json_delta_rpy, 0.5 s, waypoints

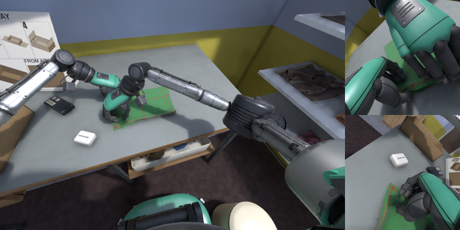R 492 111 795, 0 5 -100, -10 99 5, 19, tips 16 34 122, 21 66 124, 4 69 124, -13 69 122, -28 71 110. L 601 125 796, 1 -5 -100, -9 99 -5, 31, tips 15 -25 124, 21 -71 126, 4 -72 125, -13 -71 122, -27 -73 109. Base. Head -12 42. Camera 167 -17 1220, 58 -15 -80, -20 -98 4

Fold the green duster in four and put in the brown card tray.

{"right": {"position": {"x": 0.6, "y": -1.8, "z": -0.3}, "rotation": {"roll": 0.1, "pitch": 0.0, "yaw": 0.0}, "grip": 0.17, "thumb": {"thumb_x": 0.1, "thumb_y": 4.8, "thumb_z": 0.0}, "index": {"index_x": 0.0, "index_y": -3.2, "index_z": 0.4}, "middle": {"middle_x": 0.0, "middle_y": -2.2, "middle_z": 0.1}, "ring": {"ring_x": 0.0, "ring_y": -4.2, "ring_z": 0.0}, "little": {"little_x": 0.0, "little_y": -3.7, "little_z": 0.0}}, "left": {"position": {"x": 0.4, "y": -2.0, "z": -1.3}, "grip": 0.15, "thumb": {"thumb_x": 1.2, "thumb_y": -14.8, "thumb_z": -3.2}, "index": {"index_x": 0.0, "index_y": 9.5, "index_z": -2.2}, "middle": {"middle_x": 0.0, "middle_y": 4.8, "middle_z": -1.3}, "ring": {"ring_x": 0.0, "ring_y": 6.1, "ring_z": 0.0}, "little": {"little_x": 0.0, "little_y": 5.7, "little_z": 0.3}}, "base": {"forward": 0.0, "left": -0.1, "turn_left": 0.0}}
